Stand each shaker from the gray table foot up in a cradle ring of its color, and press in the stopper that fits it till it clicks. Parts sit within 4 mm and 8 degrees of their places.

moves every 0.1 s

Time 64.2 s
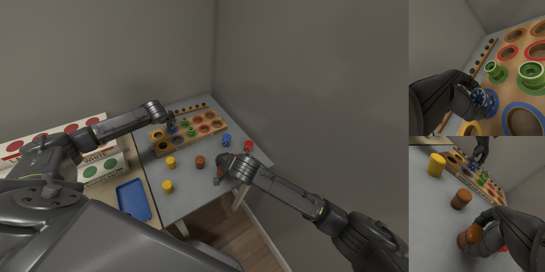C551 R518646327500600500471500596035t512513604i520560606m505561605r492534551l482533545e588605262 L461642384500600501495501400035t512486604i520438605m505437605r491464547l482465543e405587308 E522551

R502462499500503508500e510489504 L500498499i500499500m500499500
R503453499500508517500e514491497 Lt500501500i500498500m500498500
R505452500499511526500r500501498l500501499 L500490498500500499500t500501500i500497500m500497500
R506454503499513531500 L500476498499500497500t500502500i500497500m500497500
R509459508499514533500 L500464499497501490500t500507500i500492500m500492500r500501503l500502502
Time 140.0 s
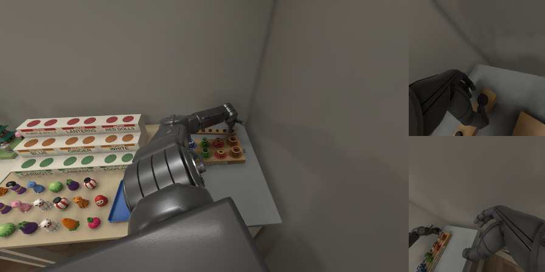C545 R561621255458514590589525538055t512506604i520573606m506573605r491534555l482532550e543609133 L540652423500600500463500407020t514483591i514439591m505463563r492466556l483467550e476590352 E569544

L499509496
L499508497t501497500i501505500
Li501505500
Lt500498500
Lt500497500i500499500
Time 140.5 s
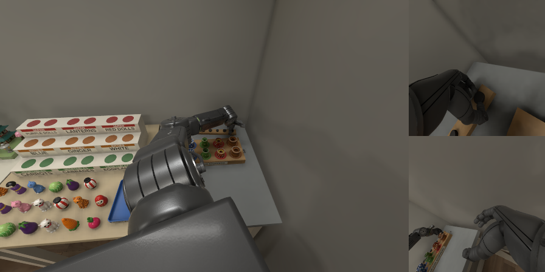C545 R561621255458514590589525538055t512506604i520573606m506573605r491534555l482532550e543609133 L539654422500600500463500407013t514479591i515445591m505463563r492466556l483467550e477591351 E569544

Lt500497500
Lt500496500
Lt500496500
L500497499t500500499i500502499m500500499
L500494499t500498498i500505498m500500498r500500498l500500499
L499485497m500500497l500500498
L499473494t500497499i500504499m500500497r500500497
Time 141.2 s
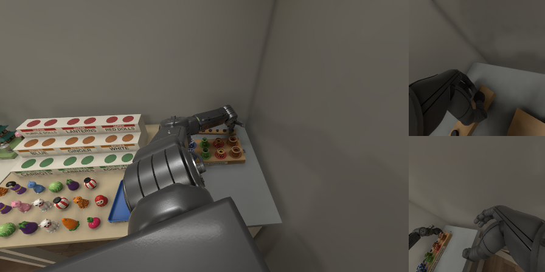C545 R561621255458514590589525538055t512506604i520573606m506573605r491534555l482532550e543609133 L540653422500600500463500407010t514476590i515445591m505463561r492466554l482467549e476591351 E569544

L497460487498501499500t501496499i501505499m500500497l500500498
L496452477496501499500t501494498m500500497r500500498l500500498
L494454465493502499500t501493498i501506498r500500498
L494465453491503498500m500500497r500500498l501500498
L495479446490503498500i501507497r500500498
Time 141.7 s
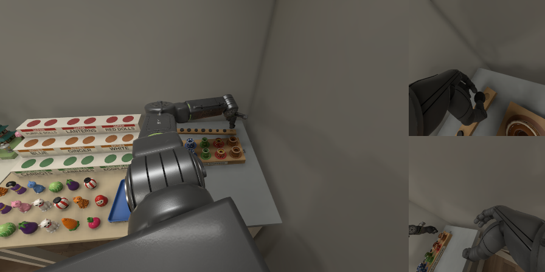C545 R561621255458514590589525538055t512506604i520573606m506573605r491534555l482532550e544609133 L538637413502600495462496408009t515476591i515445591m505463557r492466551l482467546e465577355 E569544

L496490447490504498500t500493497m500500497r500500498l500499498
L497497456491503499500r500500498
L497503470493502499500
L497505482m500499498r500499498l500499498
L498505490
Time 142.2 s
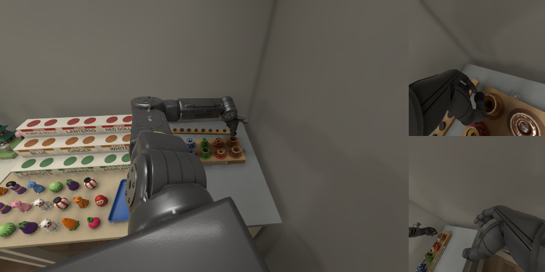C545 R561621255458514590589525538055t512506604i520573606m506573605r491534555l482532550e544609133 L537635396503599484458487410010t514476591i515445591m505463554r492466549l482466544e457574353 E569544

hold
L499500498
Lr499499499
hold
L499499499
L499504499
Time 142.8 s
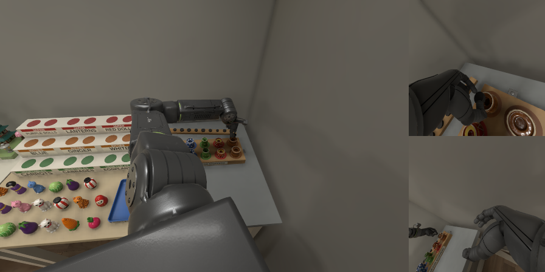C545 R561621255458514590589525538055t512506604i520573606m506573605r491534555l482532550e544609133 L537636395503598483458486410010t514476591i515445591m505462553r491465547l482465543e457574352 E569544

L499509498500500499500
L499512498e502499501
L499511498
L499508499
L499505500
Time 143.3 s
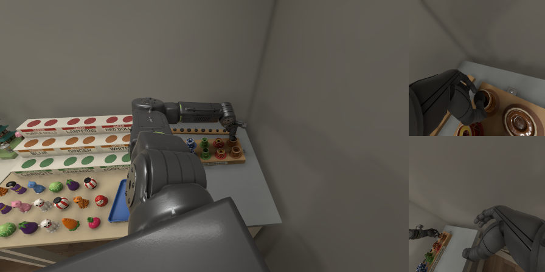C545 R561621255458514590589525538055t512506604i520573606m506573605r491534555l482532550e544609133 L537641395504598483458486410010t514476591i515445591m505462553r491465547l482465543e457575353 E569544

L499504501
L499503502
L499503500
L499503499
L500502498
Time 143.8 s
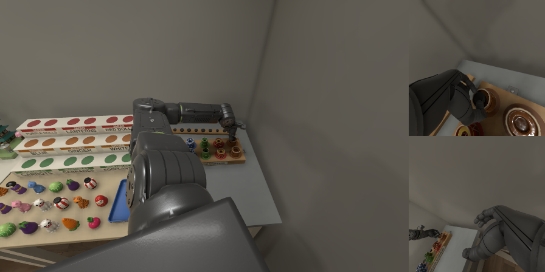C545 R561621255458514590589525538055t512506604i520573606m506573605r491534555l482532550e544609133 L536643396504598483458486410010t514476591i515445591m505462553r491465547l482465543e458575353 E569544

L500501498
hold
hold
L499500497506500502500t500494498i501506498r500499500
L500500497511500504500t500498499i500502499
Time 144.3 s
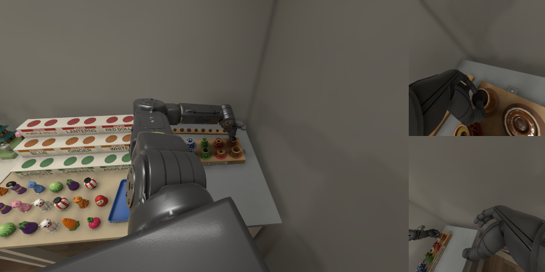C545 R561621255458514590589525538055t512506604i520573606m506573605r491534555l482532550e544609133 L536643396503599486458488410008t514475590i515447591m505462553r491464547l482465543e458575353 E569544

L500500496514500504500t500501500i500499500r500501500
L501498497512500503500r500501500
L500498497508500502500t500505501i500495501
L500496498t499507500i499494500m500501504r500500502l501502502
L500495500i499495500m500502506r500501505l500502505
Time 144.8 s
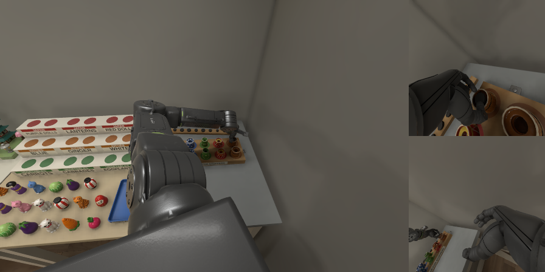C545 R561621255458514590589525538055t512506604i520573606m506573605r491534555l482532550e544609133 L537643395499600499458499409015t514480591i514441591m505463554r491465548l482466544e458576352 E569544

L501494502m500501507r500501504l500501503
L503494507501500499500m500500505l500500502
L505496510m500499504r500500502l500500501
L505500510
L504504508m500500502l500500501
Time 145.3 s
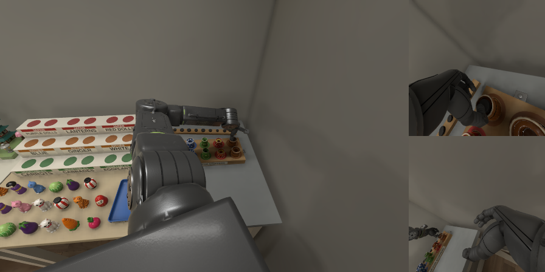C545 R561621255458514590589525538055t512506604i520573606m506573605r491534555l482532550e544609133 L538642399500600500458500409019t513483590i514439591m505463562r492466553l482467547e459576353 E569544

L502510504r500500502l501500501
L500515501l501500501
L499519499r500500502l501500501
L499523499t501500501l500500501
L499523500r500500501l500500502
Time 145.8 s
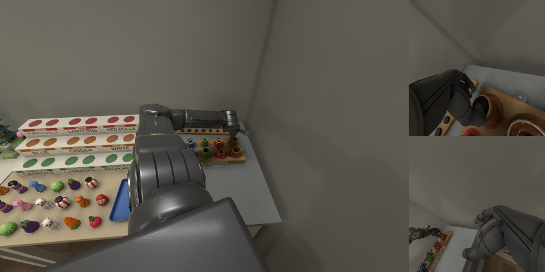C544 R561622256458513590589525538055t512506604i520573606m506573605r491534555l482532550e544609136 L540645401501600500458500409016t512480587i514439591m505464562r492466555l482467549e462580355 E569544

L499519502t502502503
L498507503t503504504
L498493505t504505505e496484504
L497481509501499500500t504506505
L494473515501498500500t503505505
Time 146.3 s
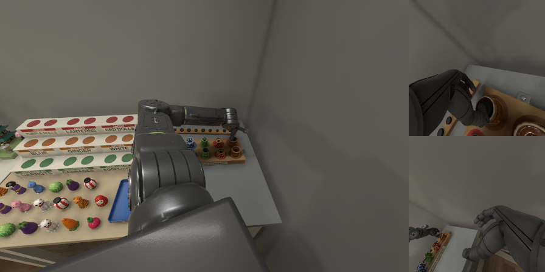C545 R561622255458514590589525538055t512506604i520573606m506573605r491534555l482532550e543609133 L538642401500600499459499409020t515484591i514439591m505464562r492466555l482467550e460576353 E569544

L488475528501496500500t500501502
L482485541501494500500t498499499
L479501549501493499500t498498498
L480514549501494500500
L485526538501495500500
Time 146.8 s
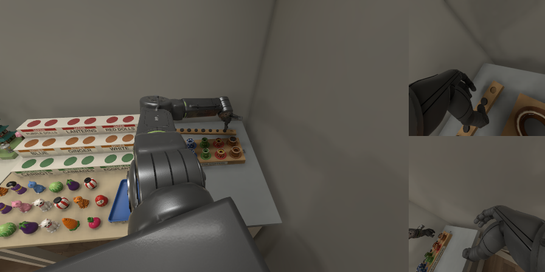C545 R561622255458514590589525538055t512506604i520573606m506573605r491534555l482532550e544609133 L531640418500600500466500406019t514483591i514439591m505464562r492466555l482467550e463574355 E569544

L491531524t500499500
L495531511
L498525504
L499516501
L499508500500500500500
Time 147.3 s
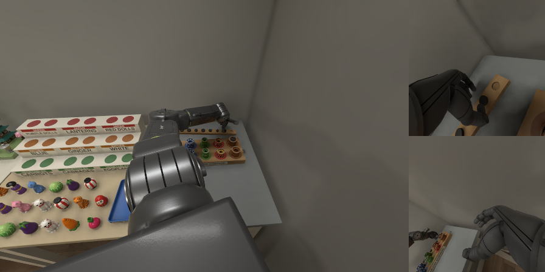C545 R561622255458514590589525538055t512506604i520573606m506573605r491534555l482532550e543609133 L530651423500600500468500405019t514482591i514439591m505464562r492466555l482467550e468585353 E569544

hold
hold
hold
L500503498t500497500i500503500
L500508497t500495500i500505500
L500509498
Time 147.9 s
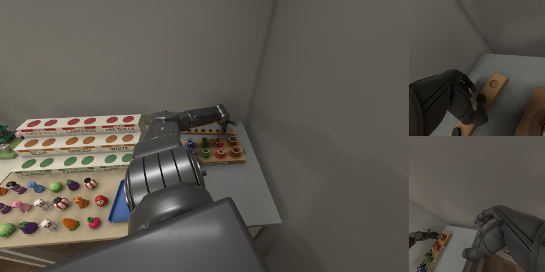C545 R561622255458514590589525538055t512506604i520573606m506573605r491534555l482532550e543609133 L530653423500600500468500405014t514479591i514442591m505464562r492466555l482467550e469586352 E569544

Li500505500
L499502499t500498500i500505500
Li501505500
Lt501498500i501505500
Lt501497500i501505500
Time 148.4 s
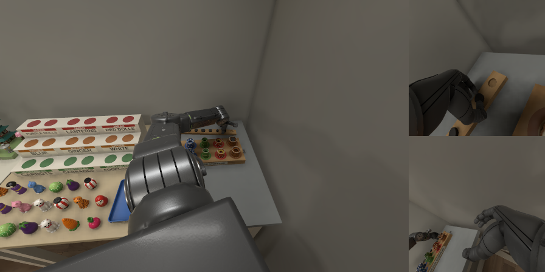C545 R561622255458514590589525538055t512506604i520573606m506573605r491534555l482532550e543609133 L530654423500600500468500405008t514476591i515448592m505464562r492466555l482467550e469587352 E569544

Lt501496500i500499500
Lt500499499i500502499
L500496498t500497497i500505497m500500498r500500499l500500498
L499491498t500498498m500500497r500500497
L498477495t500496498i501506498
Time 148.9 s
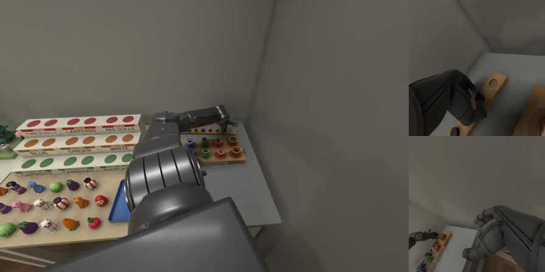C545 R561622255458514590589525538055t512506604i520573606m506573605r491534555l482532550e543609133 L529653423500600500468500405007t515476591i515448592m505464560r492466554l482467549e469587352 E569544

L498463489499500499500t500495498m500500497l501500498
L501452478499500500500t500494498i501507497m500500497r500500498
L506451464499500501500t500493497i501508496r500500498l501499498e478452507
L505464446498499501500e471480495
L498479434497497500500m500500497r500500498l500500498
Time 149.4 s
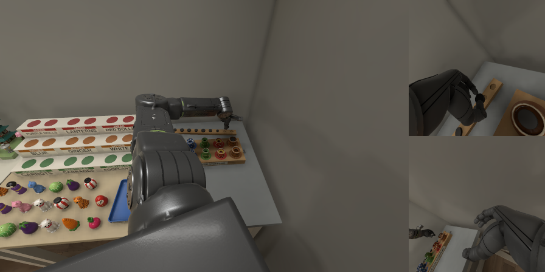C545 R561622255458514590589525538055t512506604i520573606m506573605r491534555l482532550e543609133 L531637410500600499468499405007t514476591i515449592m505464557r492466551l482466546e460572354 E569544

L485491426495496498500
L475494425493497497500
L472496430490501496500m500499498r500499498l500499498
L474497440489507496500e461518464
L481502456490508497500
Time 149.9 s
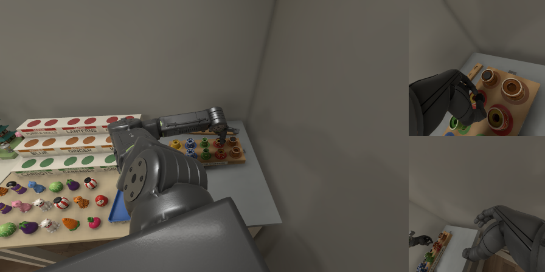C545 R561621255458514590589525538055t512506604i520573606m506573605r491534555l482532550e544609134 L522635382504599488467490406008t514476591i515449592m505463553r492465548l482466544e443585340 E569544

L488507470
L495508483r500499499l500499499
hold
hold
L499500498
hold
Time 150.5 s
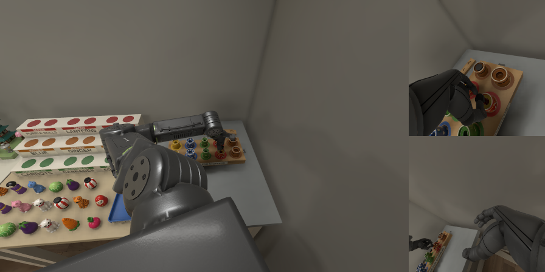C545 R561621255458514590589525538055t512506604i520573606m506573605r491534555l482532550e544609133 L520637376504599483464486408008t514476591i515449592m505463553r492464547l482465543e438586336 E569544

hold
L500505499500500496500
L500510500500499493500
L500513499
L499512499500499496500
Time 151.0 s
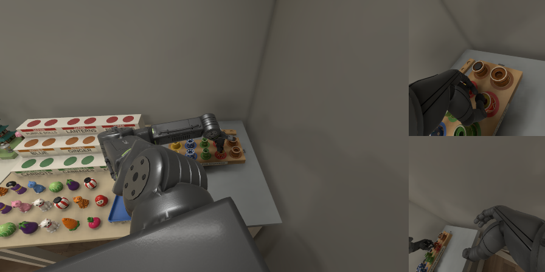C545 R561621255458514590589525538055t512506604i520573606m506573605r491534555l482532550e544609134 L520640376510598483464488408008t514476591i515449592m505463553r492464547l482465543e437588333 E569544

L499509499
L499506501
L499504501
L499503502
L499503501
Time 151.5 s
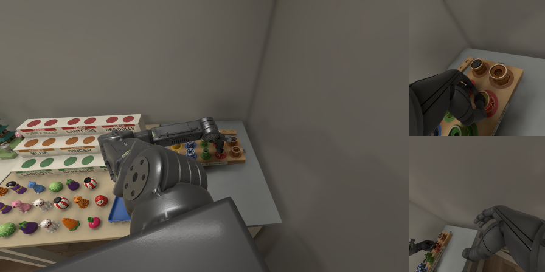C545 R561621255458514590589525538055t512506604i520573606m506573605r491534555l482532550e544609134 L520643377511598483464488408008t514476591i515449592m505463553r492464547l482465543e437589333 E569544

L500503500
L500503499
L500501498
hold
hold
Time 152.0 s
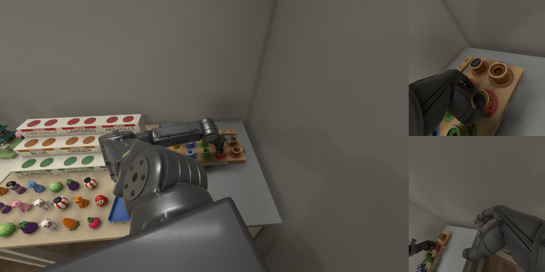C545 R561621255458514590589525538055t512506604i520573606m506573605r491534555l482532550e544609134 L520644377511598483464488408008t514476591i515449592m505463553r492464547l482465543e437590333 E569544

hold
L500500498506500502500t500494498i501506497
L500500497511500503500t500498499i500502499
L500500497513500504500t500501500i500499500
L501499497512500503500t500502500i500498500
